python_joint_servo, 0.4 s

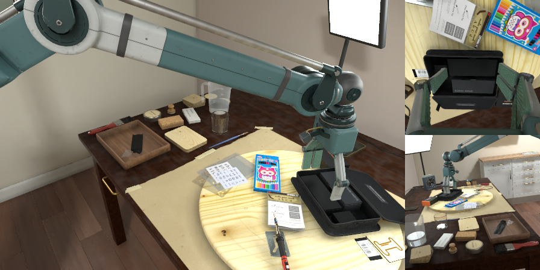R joints -16 64 110 0 87 0, 1148 310 105, 4 1 -100, -26 97 0, 136. Torso joints 128. Camera 849 -392 684, -9 84 -53, 99 10 0
arm.servo_j([-0.271, 1.117, 1.921, -0.002, 1.526, 0.008])
arm.gripper.move(0.136)
torso.move(0.128)

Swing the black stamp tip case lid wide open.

arm.servo_j([-0.270, 1.165, 1.893, -0.003, 1.571, -0.001])
